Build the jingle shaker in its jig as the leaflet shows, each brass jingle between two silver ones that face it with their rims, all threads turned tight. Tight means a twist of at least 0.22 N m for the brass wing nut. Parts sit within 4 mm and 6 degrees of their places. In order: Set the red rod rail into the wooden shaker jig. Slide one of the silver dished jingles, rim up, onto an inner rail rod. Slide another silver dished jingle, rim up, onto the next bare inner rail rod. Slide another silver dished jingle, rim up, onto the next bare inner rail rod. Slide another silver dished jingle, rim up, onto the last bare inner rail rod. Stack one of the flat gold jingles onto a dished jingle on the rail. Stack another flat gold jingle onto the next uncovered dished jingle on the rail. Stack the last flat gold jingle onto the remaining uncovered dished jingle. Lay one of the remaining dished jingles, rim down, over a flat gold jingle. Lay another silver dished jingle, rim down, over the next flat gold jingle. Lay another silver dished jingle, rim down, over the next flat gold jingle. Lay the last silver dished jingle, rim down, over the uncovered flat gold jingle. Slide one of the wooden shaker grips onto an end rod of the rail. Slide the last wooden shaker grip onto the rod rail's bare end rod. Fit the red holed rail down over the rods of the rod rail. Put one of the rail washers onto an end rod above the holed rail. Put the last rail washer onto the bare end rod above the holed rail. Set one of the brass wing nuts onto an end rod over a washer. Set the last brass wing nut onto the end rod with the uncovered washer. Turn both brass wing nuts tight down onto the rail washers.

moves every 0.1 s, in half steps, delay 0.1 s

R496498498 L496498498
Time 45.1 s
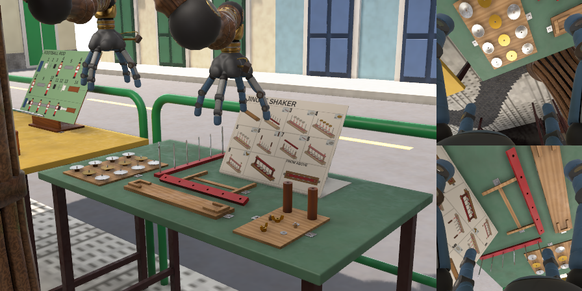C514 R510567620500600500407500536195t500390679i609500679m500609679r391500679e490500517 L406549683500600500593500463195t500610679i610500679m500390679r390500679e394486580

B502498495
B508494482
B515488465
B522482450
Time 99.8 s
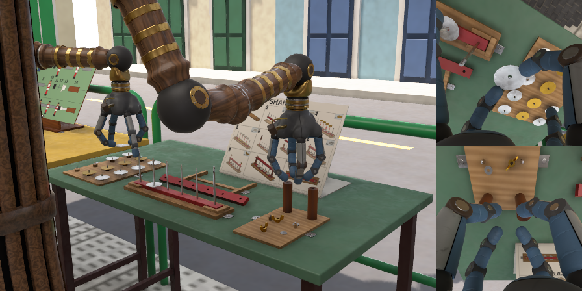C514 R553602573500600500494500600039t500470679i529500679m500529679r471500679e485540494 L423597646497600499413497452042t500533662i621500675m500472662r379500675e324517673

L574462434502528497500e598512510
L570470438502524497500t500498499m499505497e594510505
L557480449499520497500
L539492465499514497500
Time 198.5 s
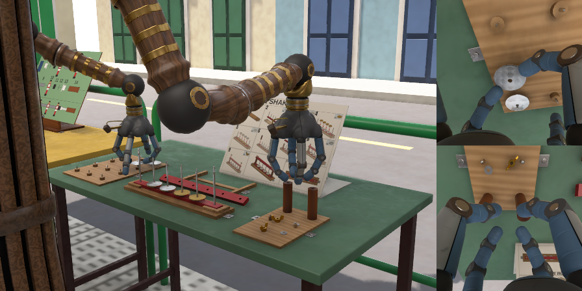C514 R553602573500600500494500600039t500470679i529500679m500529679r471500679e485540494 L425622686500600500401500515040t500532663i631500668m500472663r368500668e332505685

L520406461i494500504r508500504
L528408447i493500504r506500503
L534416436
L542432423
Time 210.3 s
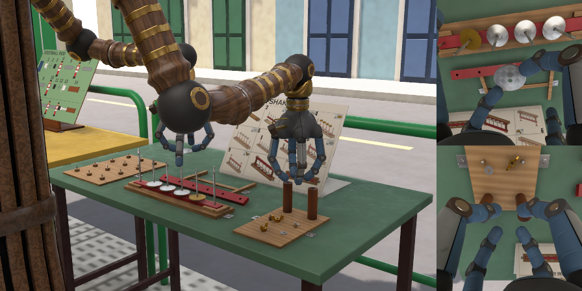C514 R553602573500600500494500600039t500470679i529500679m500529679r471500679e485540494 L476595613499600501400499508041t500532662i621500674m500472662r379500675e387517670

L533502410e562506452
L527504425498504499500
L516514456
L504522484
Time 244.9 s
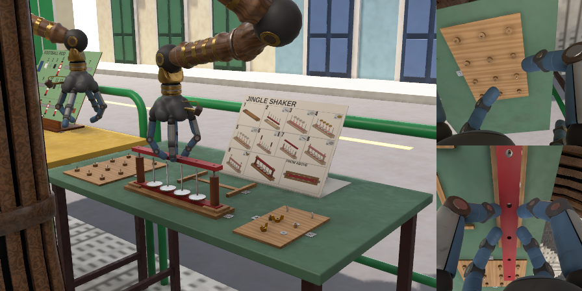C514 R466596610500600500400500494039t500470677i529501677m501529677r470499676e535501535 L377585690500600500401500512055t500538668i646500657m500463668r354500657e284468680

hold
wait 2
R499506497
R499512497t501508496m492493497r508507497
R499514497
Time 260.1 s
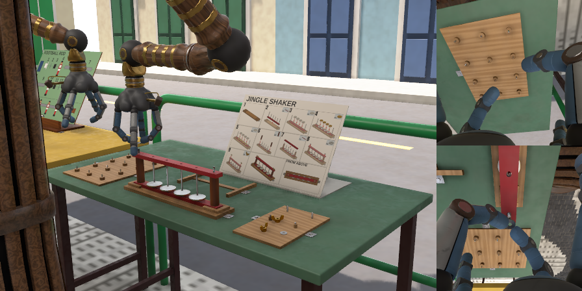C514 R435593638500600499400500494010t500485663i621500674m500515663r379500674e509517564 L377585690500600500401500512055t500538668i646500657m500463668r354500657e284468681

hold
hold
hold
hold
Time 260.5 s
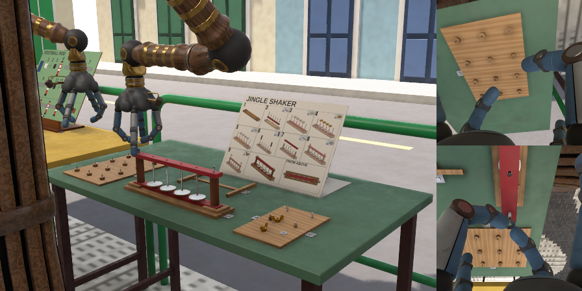C514 R436593638500600500400500494011t500485663i621500674m499516663r379500674e509518563 L377585690500600500401500512055t500538668i646500657m500463668r354500657e284468681

R502498497
hold
hold
hold
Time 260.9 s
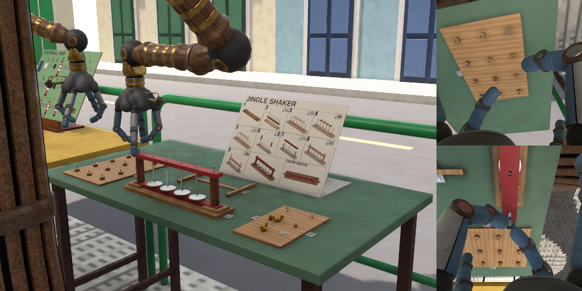C514 R436593638500600500400500494011t500485663i621500674m499516663r379500674e509518563 L377585690500600500401500512055t500538668i646500657m500463668r354500657e284468681

R499510497
R499522497
R499522497
R499514497
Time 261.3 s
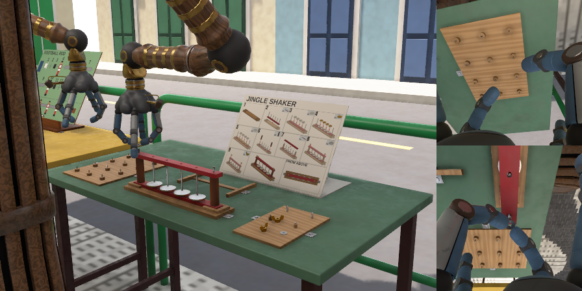C514 R436595638500600500400500494011t500485663i621500674m499516663r379500674e508518563 L377585690500600500401500512055t500538668i646500657m500463668r354500657e284468681

R500512496
R500512496
hold
hold
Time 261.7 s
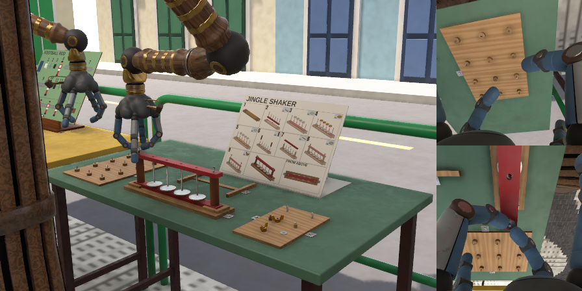C514 R436599638500600500400500494011t500485663i621500674m499516663r379500674e508519562 L377585690500600500401500512055t500538668i646500657m500463668r354500657e284468681

hold
R501506498
R501514498
hold
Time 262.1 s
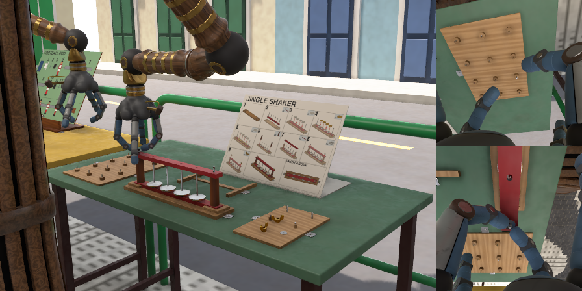C514 R436600638500600500400500494011t500485663i621500674m499516663r379500674e507519562 L377585690500600500401500512055t500538668i646500657m500463668r354500657e284468681

R499502497
hold
hold
Rt500503497m500496497
Rt500501499m500499499
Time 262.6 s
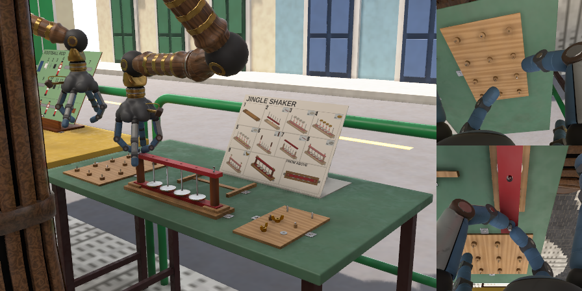C514 R436601638500600500400500494011t500485663i621500674m499516663r379500674e507520562 L377585690500600500401500512055t500538668i646500657m500463668r354500657e284468681

Rt500499500m500501500
Rt500498501m500501500
Rt500497500m500502500
Rt500493500i511500494m500507500r489500494
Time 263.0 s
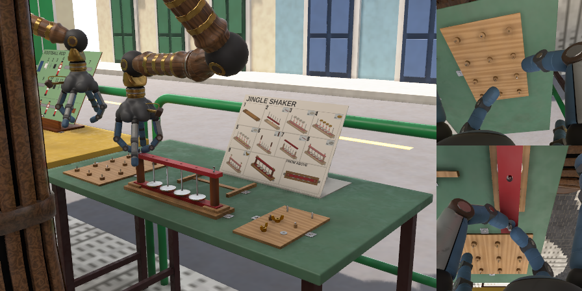C514 R436601638500600500400500494013t500484663i621500674m500517663r379500674e507520562 L377585690500600500401500512055t500538668i646500657m500463668r354500657e284468681

Rt500492500i516500490m500507500r482500489
Ri516500489r481500488
Rt500498500i513500490r487500490
Ri510500492r492500494
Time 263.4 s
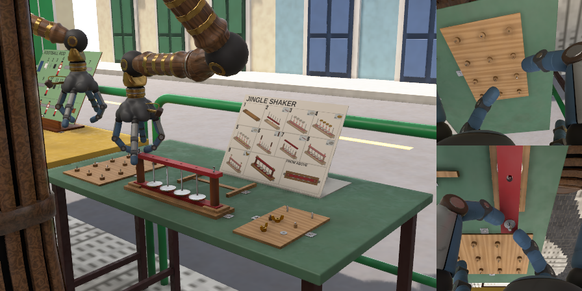C514 R436601638500600500400500494027t500476663i637500665m500523663r361500663e507520562 L377585690500600500401500512055t500538668i646500657m500463668r354500657e284468681

R500496496r495500496
R500480496
R502464497r499500499
R507462492i501500499
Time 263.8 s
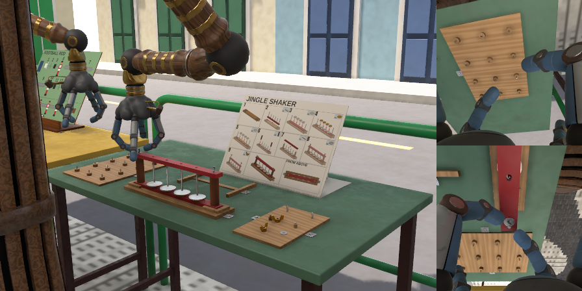C514 R436598638500600500400500494028t500476663i645500658m500524663r354500658e507519562 L377585690500600500401500512055t500538668i646500657m500463668r354500657e284468681

R514470483r499500499
R537484464500498500500
R560494442498496499500
R573498429498494499500
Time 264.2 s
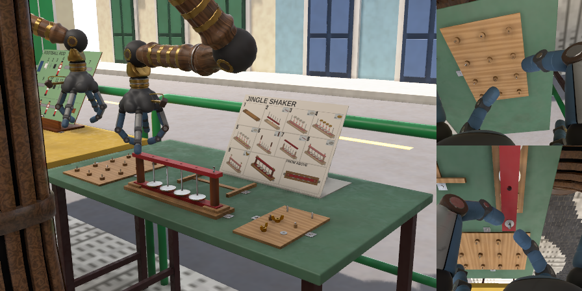C514 R442593633500600501400500493028t500476663i646500658m500524663r356500659e512517558 L377585690500600500401500512055t500538668i646500657m500463668r354500657e284468681

R578498425
R579498423500496500500
R579500423499494502500
R579500423497496501500
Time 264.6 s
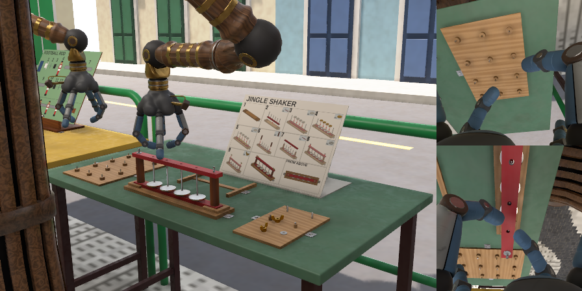C514 R459593617500600501401500490028t500476663i646500658m500524663r356500659e525513540 L378585690500600500401500512055t500538668i646500657m500463668r354500657e284468680

R580500424498496499500
R579500426498496499500
R579500426498496499500
R580498424498496499500
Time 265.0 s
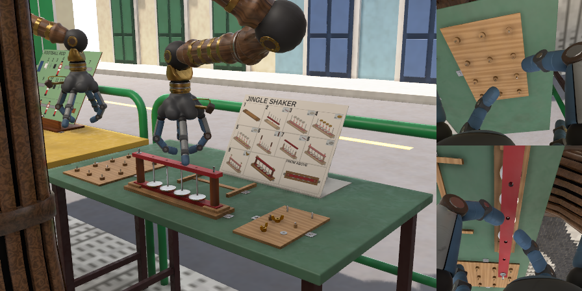C514 R476593601500600501401500486028t500476663i646500658m500524663r356500659e535503520 L377585690500600500401500512055t500538668i646500657m500463668r354500657e284468680

R579498423497496501500
R579500423499496502500
R578500425500496500500
R578504425498496499500
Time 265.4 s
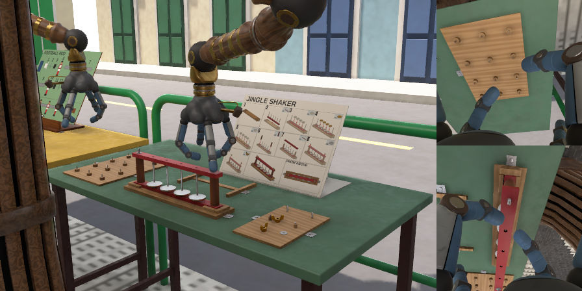C514 R494593585500600501401500483028t500476663i646500658m500524663r356500659e541491500 L377585690500600500401500512055t500538668i646500657m500463668r354500657e284468680

R578510425498496499500e503450426
R577520426500496500500e497456429
R575528430500496500500e495460440
R572538430500496500500e493470452
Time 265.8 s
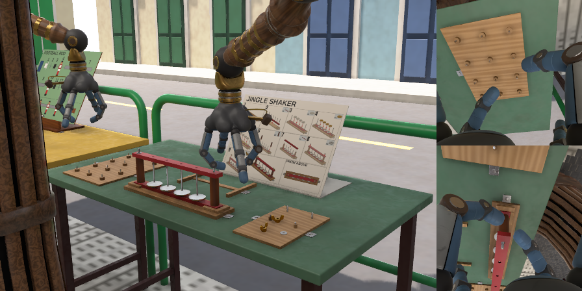C514 R511597569500600500402500480028t500476663i646500658m500524663r356500659e542479483 L377585690500600500401500512055t500538668i646500657m500463668r354500657e284468680

R570546434500496500500e491480460
R567550435500496500500e491486467
R567552435500496500500e477508459
R564554435500496500500e451542440
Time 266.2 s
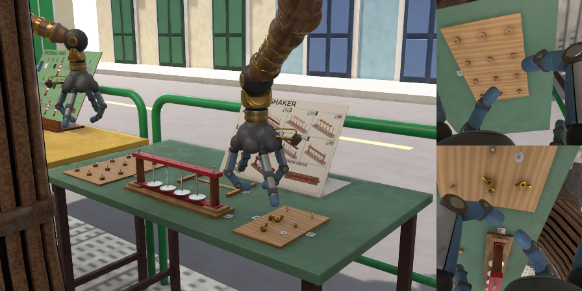C514 R527607555500600500403500476028t500476663i646500658m500524663r356500659e540474473 L378585690500600500401500512055t500538668i646500657m500463668r354500657e284468681

R562552439e448548445
R551542446499498497500e471526470
R539530460
R520516481
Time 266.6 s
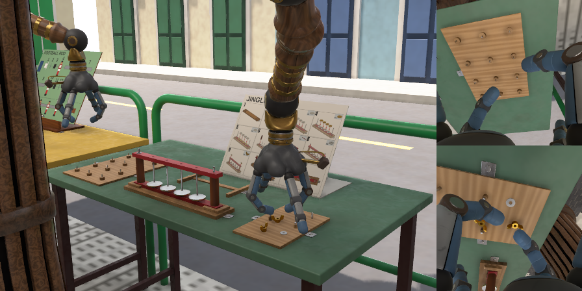C514 R539618543499600500403499474028t500476663i646500658m500524663r356500659e532481463 L377584689500600500401500512055t500538668i646500657m500463668r354500657e284468681

hold
hold
hold
hold
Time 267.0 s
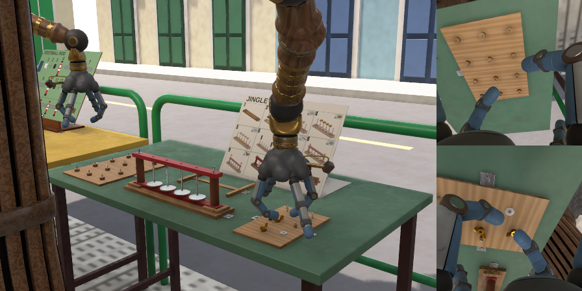C514 R541619542500600500403500474028t500476663i646500658m500524663r356500659e532481463 L378585690500600500401500512055t500538668i646500657m500463668r354500657e284469681

hold
hold
R497498501
hold
hold
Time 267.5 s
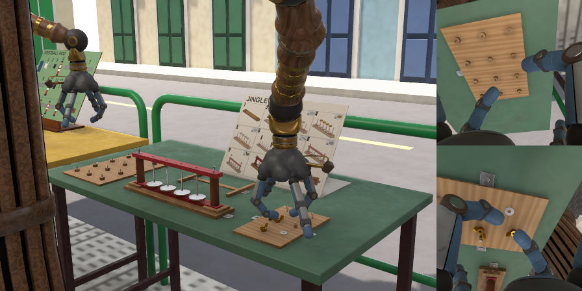C514 R541619541500600500403500474028t500476663i646500658m500524663r356500659e532481462 L378585689500600500401500512055t500538668i646500657m500463668r354500657e284468681

hold
R498520496
R499538497
R498542499
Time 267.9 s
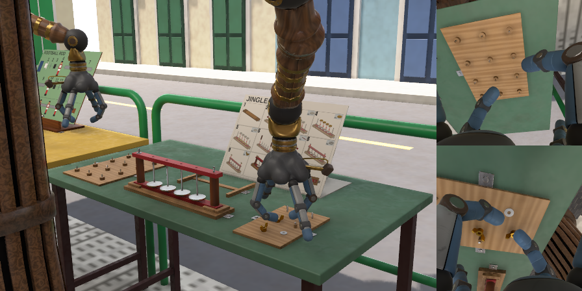C514 R540622541500600500403500474028t500476663i646500658m500524663r356500659e532482463 L377585689500600500401500512055t500538668i646500657m500463668r354500657e284468681

R498536499e482536503
R498528499e472542496
R499518497e476532493
R498508499e488518498
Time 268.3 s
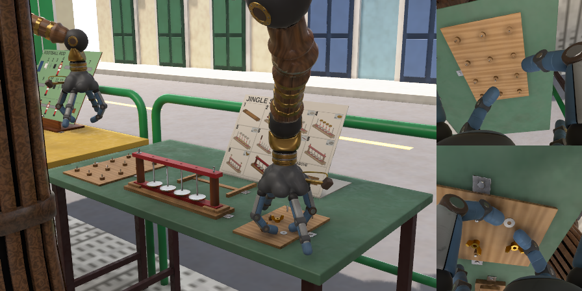C514 R541629541500600500403500474028t500476663i646500658m500524663r356500659e528490464 L378585690500600500401500512055t500538668i646500657m500463668r354500657e284468681

R498502499
hold
hold
hold
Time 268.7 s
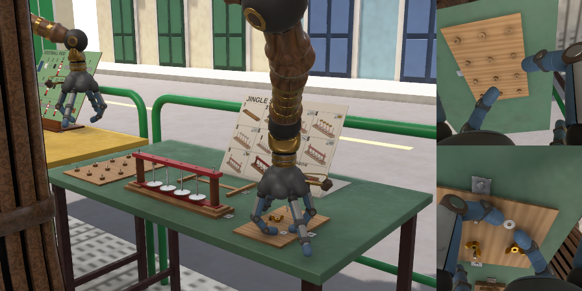C514 R541630542500600500403500474027t500477663i646500658m500523663r356500659e526492463 L377585689500600500401500512055t500538668i646500657m500463668r354500657e284468681

Rt500503500m500497500
Rt500505500m500495500
Rt500505500m500495500
Rt500505500m500495500
Rt500505500m500495500
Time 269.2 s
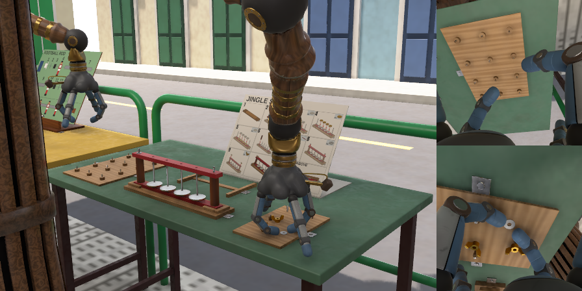C514 R541630542500600500403500474019t500481663i646500658m500519663r356500659e526492463 L378585689500600500401500512055t500538668i646500657m500463668r354500657e284468681

Rt500505500m500495500
Rt500505500m500495500
Rt500501500m500499500
Rt500502498i498500502m500496497r500500499
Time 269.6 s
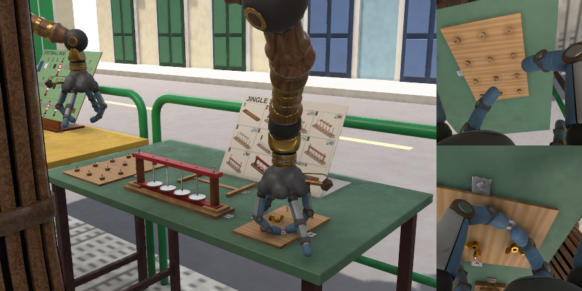C514 R541630542500600500403500474010t500486664i646500658m500515664r356500659e526492463 L378585690500600500401500512055t500538668i646500657m500463668r354500657e284468681

Rt500503496i492500506m500494495r504500503
Rr507500505
Rt500504497i492500506r505500504
Ri492500506r504500503
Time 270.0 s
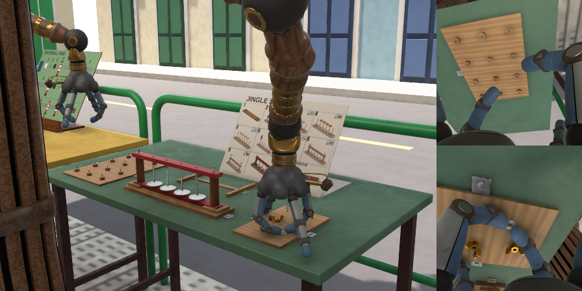C514 R541630542500600500403500474010t500486663i639500663m500515663r363500665e526492463 L378585690500600500401500512055t500538668i646500657m500463668r354500657e284469681

Ri492500505
Ri492500505r503500502
Ri492500505r503500502
R500494496
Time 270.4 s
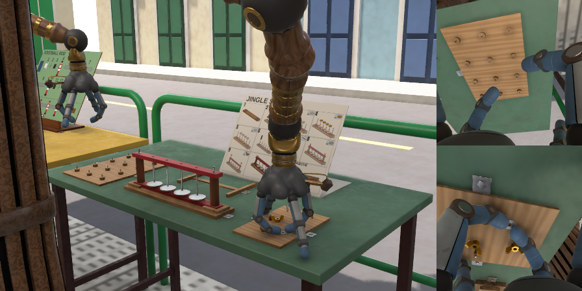C514 R540630542500600501403500474010t500486663i630500669m500515663r365500667e526492463 L377585690500600500401500512055t500538668i646500657m500463668r354500657e284468681

R499484497i494500503
R498474499i495500503
R492464507
R475452523
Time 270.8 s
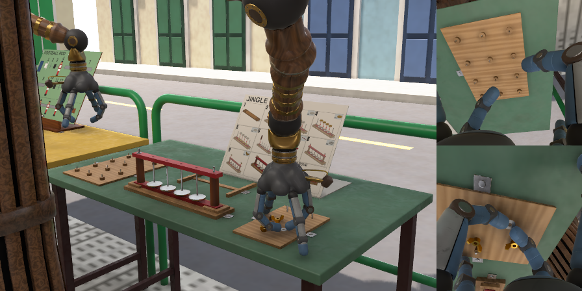C514 R541627541500600500403500474010t500486663i623500673m500515663r371500671e527490462 L378585689500600500401500512055t500538668i646500657m500463668r354500657e284469681

R458442541
R443442555
R435448562e506512522
R428452565500502500500
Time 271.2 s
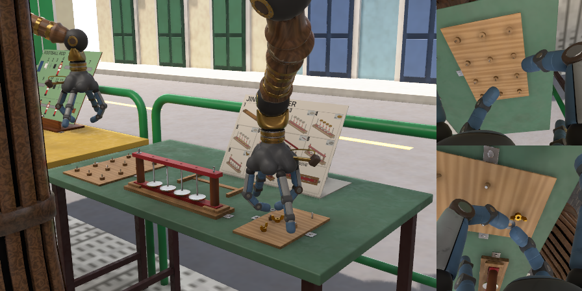C514 R533615549501600500403501474010t500486663i621500675m500515663r372500671e529487463 L378585689500600500401500512055t500538668i646500657m500463668r354500657e284468681

R430452566
R431452564
R431452564501502503500
R433452565e508530551
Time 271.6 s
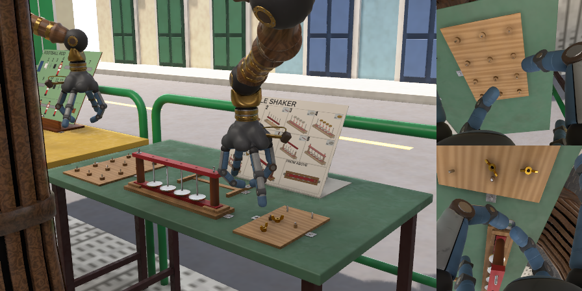C514 R517604564501600500403501475010t500486663i621500675m500515663r372500671e530491470 L377585690500600500401500512055t500538668i646500657m500463668r354500657e284468681

R432452563e508532555
R436456560500500500500e507530560
R442462552
R460484535500502500500
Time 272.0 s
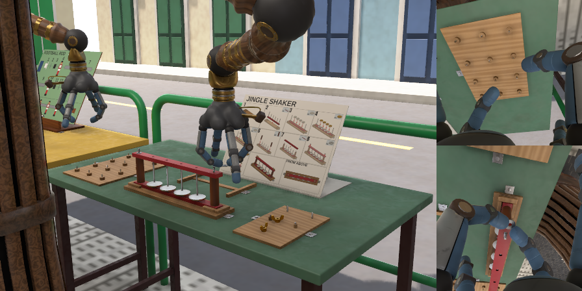C514 R503594578500600500403500476010t500486663i621500675m500515663r372500671e532497481 L377585690500600500401500512055t500538668i646500657m500463668r354500657e284468681

R477504519
R492508507
hold
hold
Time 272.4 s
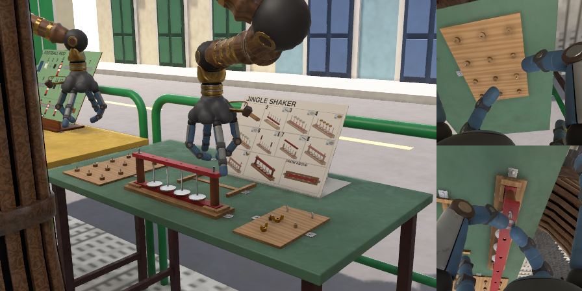C514 R497593583500600500403500477010t500486663i621500675m500515663r372500671e532501488 L377585690500600500401500512055t500538668i646500657m500463668r354500657e284468681

hold
R499500497
hold
R501500498
R502500497
hold
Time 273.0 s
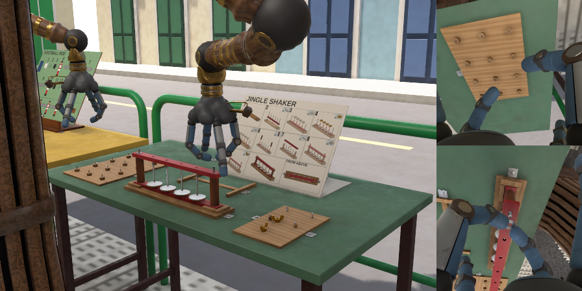C514 R497593583500600500403500477010t500486663i621500675m500515663r372500671e532501487 L377585690500600500401500512055t500538668i646500657m500463668r354500657e284468681

hold
hold
R499512497
R498524496
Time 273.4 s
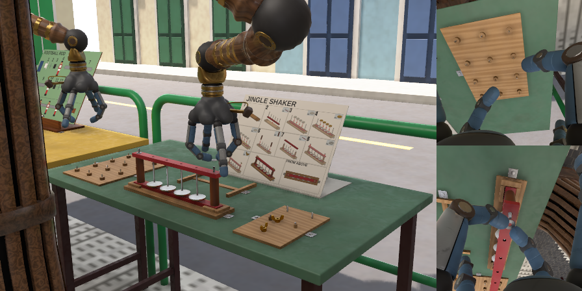C514 R497593583500600500403500477010t500486663i621500675m500515663r372500671e532500487 L377585690500600500401500512055t500538668i646500657m500463668r354500657e284468680

R498522496
R499516497
R499514497
R499512497
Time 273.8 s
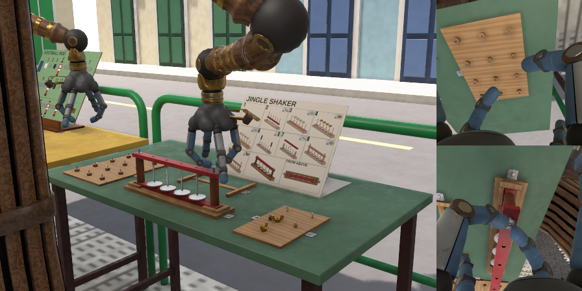C514 R497598583500600500403500477010t500486663i621500675m500515663r372500671e531502488 L377585690500600500401500512055t500538668i646500657m500463668r354500657e284468681

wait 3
R501500498
hold
R499506497
R499512497
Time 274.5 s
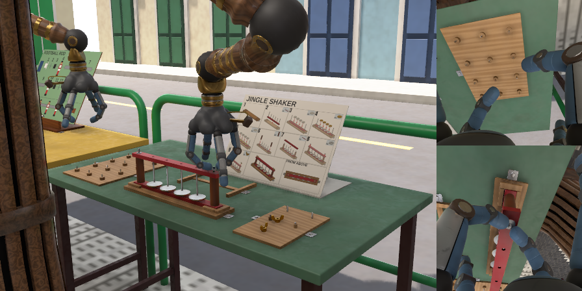C514 R497600583500600500403500477010t500486663i621500675m500515663r372500671e531502488 L377585690500600500401500512055t500538668i646500657m500463668r354500657e284468680

R499510497
hold
hold
Rt500504498m500496498r497500498
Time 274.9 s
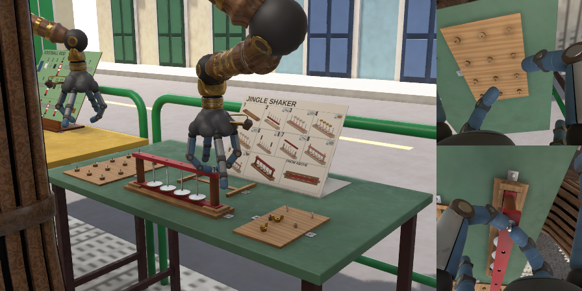C514 R497601583500600500403500477010t500486663i621500675m500515663r372500671e530503488 L377585690500600500401500512055t500538668i646500657m500463668r354500657e284468680

Rt500501499m500498499r499500499
Rt500499500m500501500r499500500
Rt500498500
Rt500497500m500503500
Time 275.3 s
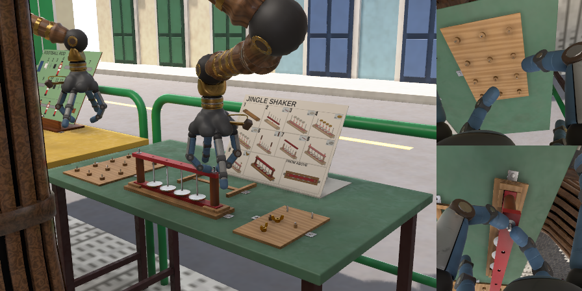C514 R497601583500600500403500477010t500485663i621500675m500515663r373500673e530503488 L377585690500600500401500512055t500538668i646500657m500463668r354500657e284468680

Rt500493500i511500494m500507500r491500494
Rt500492500i516500490m500508500r487500491
Ri516500489r489500492
Ri514500490m500503500r493500494
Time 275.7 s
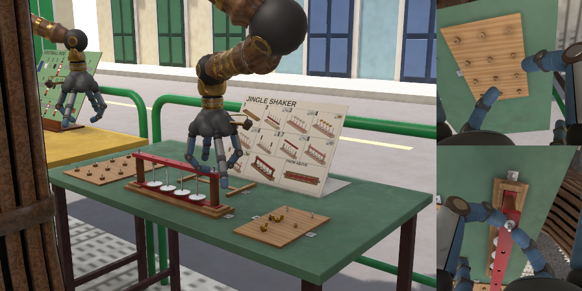C514 R497601583500600500403500477023t500479663i630500670m500521663r365500667e530503488 L377585690500600500401500512055t500538668i646500657m500463668r354500657e284468680

Ri510500492r494500494
R499496497i506500495
R499480497i502500498r497500497e501500498
R501464498
